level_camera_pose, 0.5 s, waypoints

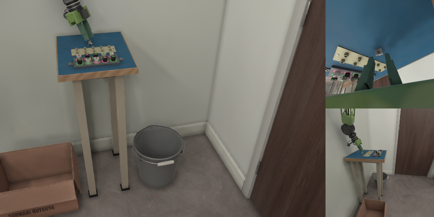R -313 574 1334, 38 91 -13, 33 0 94, 27. Camera 1401, 2 58 81, 100 -4 0
R422644583538591487533500594027

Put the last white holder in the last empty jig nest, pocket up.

R422649583538591486534500594027
